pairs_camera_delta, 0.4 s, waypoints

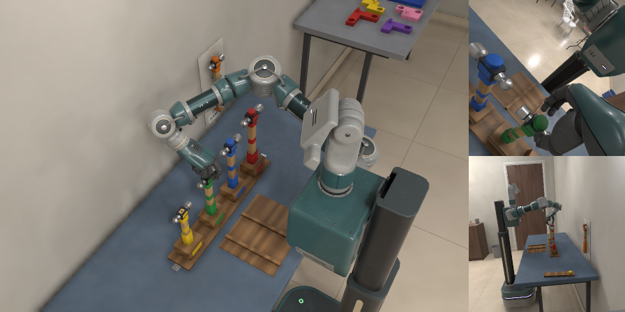R -86 51 1353, 7 68 73, 95 18 -25, 36, tips 15 22 124, 24 72 125, 6 72 125, -9 39 64, -21 39 59. Base. Camera 1304, -4 -67 -74

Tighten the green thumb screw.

position x=+0 y=+0 z=+0 rotation rx=-0.9 ry=-34.7 rz=-38.9 grip=+1 thumb thumb_x=+0 thumb_y=+0 thumb_z=+0 index index_x=+0 index_y=+0 index_z=+0 middle middle_x=+0 middle_y=+0 middle_z=+0 ring ring_x=-1 ring_y=+1 ring_z=+2 little little_x=+0 little_y=+0 little_z=+1 | base forward=+0 left=+0 turn_left=+0.0
